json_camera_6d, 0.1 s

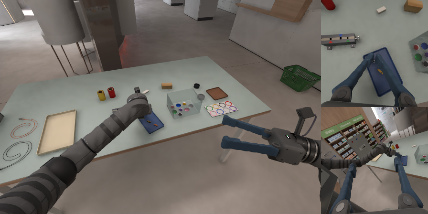R 192 67 425, -92 -22 33, 39 -32 87, 124. L -97 34 831, -3 16 99, 100 -3 3, 5. Camera 1430, 0 -71 -70
{"right": {"position": [0.192, 0.067, 0.425], "rotation": [0.089, -0.920, -0.381, 0.385, -0.321, 0.865], "gripper": 0.124}, "left": {"position": [-0.097, 0.034, 0.831], "rotation": [-0.033, -0.986, 0.163, 0.999, -0.028, 0.035], "gripper": 0.005}}

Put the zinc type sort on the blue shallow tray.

{"right": {"position": [0.192, 0.067, 0.425], "rotation": [0.089, -0.920, -0.381, 0.385, -0.321, 0.865], "gripper": 0.124}, "left": {"position": [-0.097, 0.040, 0.837], "rotation": [-0.034, -0.986, 0.163, 0.999, -0.028, 0.034], "gripper": 0.000}}
